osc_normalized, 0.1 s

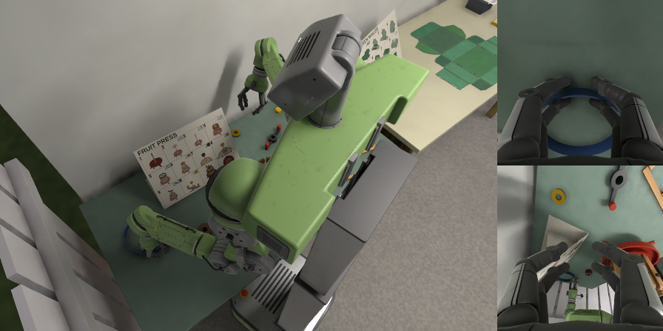R 479 -334 195, -1 40 -92, -97 -22 -8, 35, tips 19 -26 147, 18 26 147, -18 26 147, -18 -26 146. L 423 293 -22, 1 0 -100, 13 99 0, 30, tips 19 23 147, 18 -23 147, -18 -23 147, -18 23 147. Base. Camera -131 439 1220, 35 -44 -83, -78 -63 0

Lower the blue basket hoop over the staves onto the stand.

[0.000, 0.000, 0.000, 0.000, 0.000, 0.000, 0.44, 0.000, 0.000, 0.000, 0.000, 0.000, 0.000, 0.000, 0.000, 0.000, 0.000, 0.000, 0.000, -0.062, 0.008, -0.001, 0.000, 0.000, 0.000, 0.53, 0.000, 0.000, 0.000, 0.000, 0.000, 0.000, 0.000, 0.000, 0.000, 0.000, 0.000, 0.000, 0.000, 0.000, 0.000]
